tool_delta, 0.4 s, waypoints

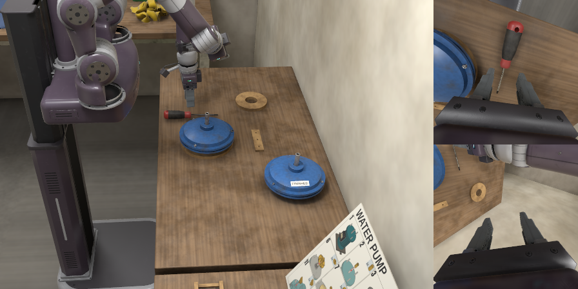R 29 723 1441, 22 52 83, -34 -75 56, 56. L -78 1004 1568, 3 100 -1, -17 1 98, 46. Base. Camera 1080, 1 61 79, 100 -2 0

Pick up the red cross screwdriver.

R497503499498499496500 L505494520499502506500
